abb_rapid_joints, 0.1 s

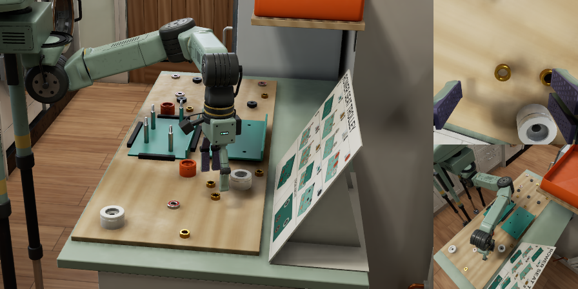R joints -2 108 87 82 72 96 83, 657 -370 68, 0 1 -100, -28 96 1, 88. Torso joints 618. Base. Camera 617 -1782 796, 2 91 -42, 100 -2 2
MoveAbsJ [-2.0,108.1,87.1,81.6,72.4,95.6,83.0], vmax, fine, tool0;
g_MoveTo 87.9;
Set_torso [618.1];
Set_base [0.0,0.0,0.0];

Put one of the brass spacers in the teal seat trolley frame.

MoveAbsJ [-2.0,107.3,87.8,82.8,73.1,94.1,80.8], vmax, fine, tool0;
g_MoveTo 52.6;
Set_base [-0.1,0.0,0.0];
